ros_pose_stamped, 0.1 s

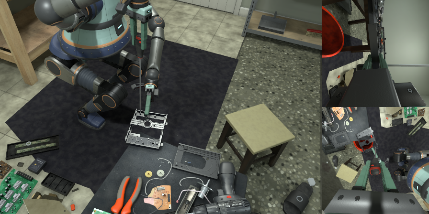R 415 -325 372, 0 -2 -100, -97 26 -1, 30. L 441 -317 13, 32 -94 -16, 3 -16 99, 20. Camera 766 -1006 865, -24 64 -73, 92 39 4
right_pose: {position: {x: 0.4149, y: -0.3252, z: 0.3721}, orientation: {x: 0.610, y: -0.792, z: 0.008, w: 0.004}}
right_gripper: {position: 0.0297}
left_pose: {position: {x: 0.4414, y: -0.3167, z: 0.0130}, orientation: {x: 0.752, y: 0.115, z: 0.112, w: 0.640}}
left_gripper: {position: 0.0201}

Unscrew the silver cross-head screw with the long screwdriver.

right_pose: {position: {x: 0.4136, y: -0.3248, z: 0.3711}, orientation: {x: 0.775, y: -0.631, z: 0.008, w: 0.006}}
right_gripper: {position: 0.0203}
left_pose: {position: {x: 0.4413, y: -0.3168, z: 0.0145}, orientation: {x: 0.750, y: 0.115, z: 0.111, w: 0.641}}
left_gripper: {position: 0.0004}
